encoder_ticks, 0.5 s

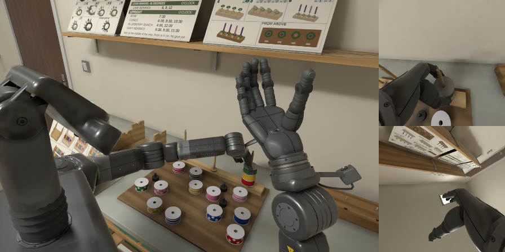R joints 53 13 -12 125 -95 21 -13, 368 -97 620, -7 7 99, 33 94 -5, 96, tips 15 -12 123, 21 106 124, 4 106 125, -13 107 122, -28 104 102. L joints 75 21 -63 62 28 -75 98, 721 184 121, 35 -27 -90, -62 -79 -1, 53, tips 15 -11 124, 23 -80 126, 6 -79 126, -10 -43 56, -22 -42 51. Torso joints 302. Base. Camera 39 -307 692, 53 73 -43, 82 -58 2
2651,2201,1908,3472,963,2291,1900,96,15,-12,123,21,106,124,4,106,125,-13,107,122,-28,104,102,2900,2282,1326,2754,2370,1192,3163,53,15,-11,124,23,-80,126,6,-79,126,-10,-43,56,-22,-42,51,302,0,0,2048

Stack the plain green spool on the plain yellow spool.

2651,2201,1908,3472,963,2291,1901,96,15,-12,123,21,106,124,4,106,125,-13,107,122,-28,104,102,2902,2305,1335,2796,2377,1165,3162,55,15,-10,124,23,-82,126,6,-81,126,-10,-43,56,-21,-42,50,302,0,0,2048
